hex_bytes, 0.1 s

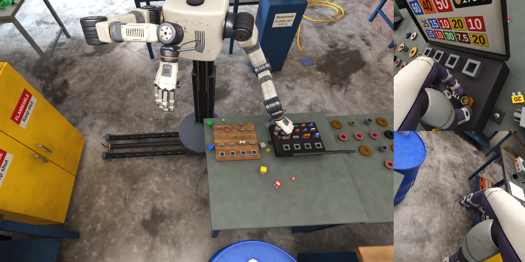R -111 639 525, 0 100 0, -22 0 -98, 96, tips 15 -12 123, 21 106 124, 4 106 125, -13 107 122, -28 104 102. L 421 1061 575, 0 100 0, -84 0 55, 10, tips 15 -29 124, 15 -64 125, 6 -44 74, -10 -40 66, -21 -39 59. Base. Camera 2019, -3 86 50, 100 4 0

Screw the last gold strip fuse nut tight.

8008008008008008000008008008008008008008008008008008008008008008007F97F78067FD8018D9E44800800800800800800800800800800800800800800800800800800
